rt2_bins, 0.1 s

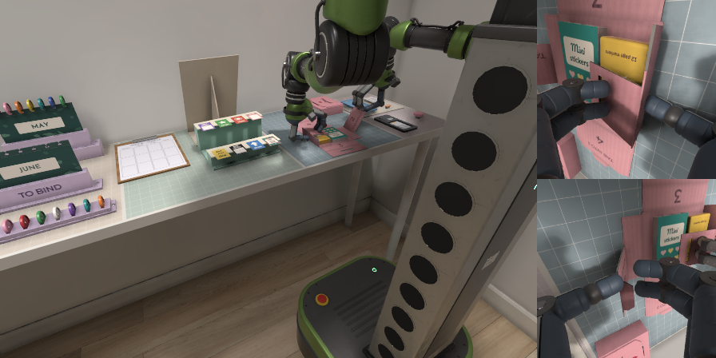R 341 -128 873, 4 41 -91, 9 91 41, 9, tips 0 -12 127, 12 15 131, -12 15 131. L 376 46 813, -5 -54 -84, 8 84 -54, 30, tips 0 24 128, 12 -23 130, -12 -23 130. Base. Camera -303 576 1199, 74 -39 -55, -48 -88 -3

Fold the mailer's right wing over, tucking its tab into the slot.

0 129 138 128 125 129 129 237 128 128 128 128 128 128 128 128 128 128 128 128 128 128 128 202 128 128 128 128 128 128 128 128 128 128 128 128
